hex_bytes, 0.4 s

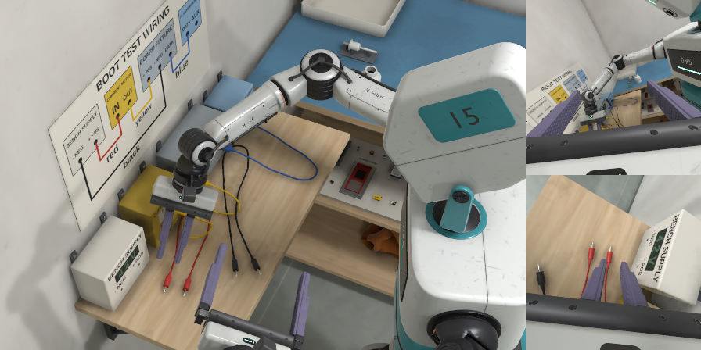R -218 1357 960, -28 88 -38, -96 -22 18, 27. L -16 1025 697, 17 7 98, 93 32 -19, 128. Camera 1427, -1 75 66, 100 1 0

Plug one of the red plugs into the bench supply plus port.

80F79FA207E07F8808CA7800800800800800800000
